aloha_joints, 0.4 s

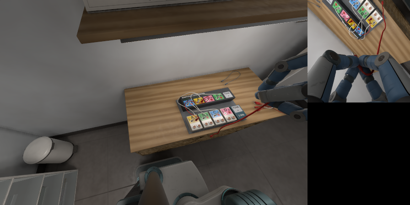R joints -8 -82 -8 53 -19 111 -74, 232 303 509, 12 43 -90, -99 2 -13, 4, tips 0 -12 155, 12 0 158, 0 12 157, -11 0 158. Torso joints 520. Base. Head 78 60. Camera -46 228 695, 10 49 -87, 98 -21 0
[-0.136, -1.430, -0.145, 0.920, -0.337, 1.942, -1.297, 0.03, 0.000, -0.012, 0.155, 0.012, 0.000, 0.158, 0.000, 0.012, 0.157, -0.011, 0.000, 0.158, 0.520, 0.000, 0.000, 0.000, 1.363, 1.048]

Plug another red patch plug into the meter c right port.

[-0.273, -1.595, -0.185, 0.991, -0.124, 1.853, -1.182, 0.00, 0.000, 0.014, 0.137, -0.032, 0.000, 0.119, 0.000, -0.030, 0.121, 0.033, 0.000, 0.119, 0.520, 0.000, 0.000, 0.000, 1.362, 1.048]
